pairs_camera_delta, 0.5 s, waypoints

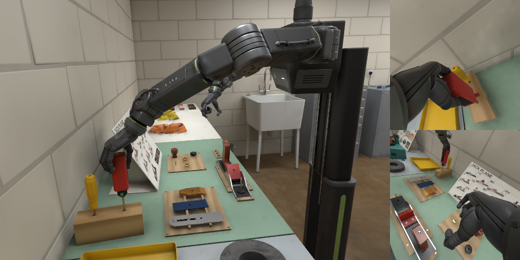R 81 -61 1203, 21 98 -3, -86 17 -48, 36, tips 12 6 94, 13 73 95, 5 37 62, -8 34 56, -18 33 50. L -222 103 747, -2 94 33, 92 -12 39, 35, tips 1 -15 103, 18 -61 105, 4 -64 106, -12 -63 103, -24 -58 92. Base. Camera 1357, -3 -96 -27

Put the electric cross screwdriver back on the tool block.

R: position x=+0 y=+0 z=+0 rotation rx=+0.0 ry=+0.0 rz=+0.1 grip=-1 thumb thumb_x=+0 thumb_y=+0 thumb_z=+0 index index_x=+0 index_y=+0 index_z=+0 middle middle_x=+0 middle_y=+0 middle_z=+0 ring ring_x=+0 ring_y=+0 ring_z=+0 little little_x=+0 little_y=+0 little_z=+0 | L: position x=+1 y=+22 z=+7 rotation rx=-0.1 ry=+0.0 rz=+0.0 grip=-15 thumb thumb_x=+11 thumb_y=-42 thumb_z=-18 index index_x=+0 index_y=+23 index_z=-8 middle middle_x=+0 middle_y=+15 middle_z=-5 ring ring_x=+1 ring_y=+7 ring_z=-1 little little_x=+0 little_y=+0 little_z=+0 | base forward=+0 left=+0 turn_left=+0.0
